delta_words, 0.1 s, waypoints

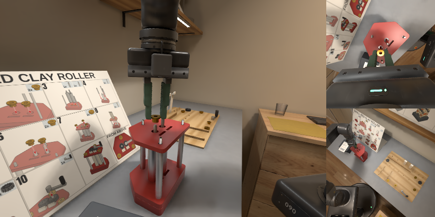R -11 94 295, -1 100 0, 98 0 22, 21. Base. Camera 291, 1 28 96, 100 -4 0

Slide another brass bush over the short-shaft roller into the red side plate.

R down 3 away 1 close 21 B500500501
